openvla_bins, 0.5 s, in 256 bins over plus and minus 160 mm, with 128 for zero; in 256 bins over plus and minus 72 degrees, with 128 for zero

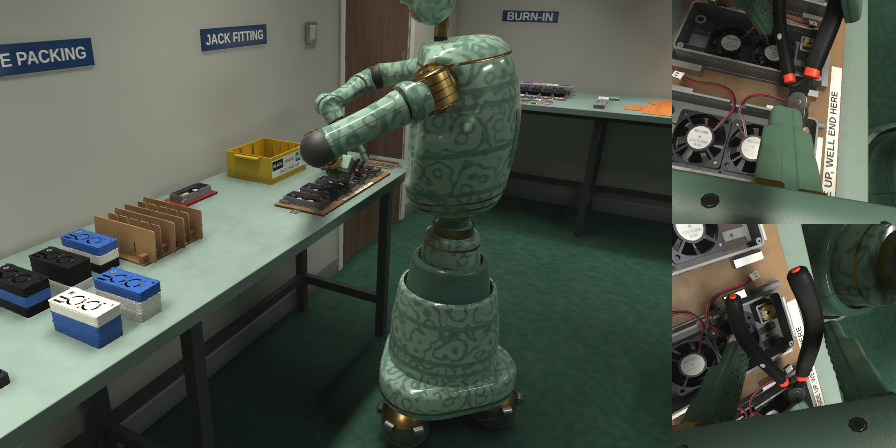R 73 -210 1887, 48 87 12, 71 -30 -63, 56. L 35 -158 1828, 36 33 87, 88 20 -44, 0. Base. Camera 607, 0 -92 -38

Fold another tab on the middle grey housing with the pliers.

130 129 127 128 128 128 109 123 123 126 128 128 128 12 128 128 128
